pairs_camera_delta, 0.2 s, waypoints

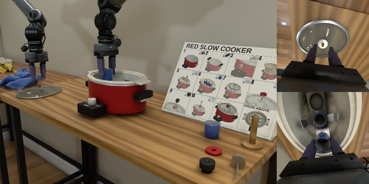R -132 -83 1166, 0 96 26, -68 19 -71, 48. L -488 -75 1355, 0 96 26, 68 -19 71, 40. Base. Camera 369, 0 -96 -26

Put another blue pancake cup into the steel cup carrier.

R: position x=+0 y=+7 z=+2 grip=-3 | L: position x=+0 y=+0 z=+0 | base forward=+0 left=+0 turn_left=+0.0
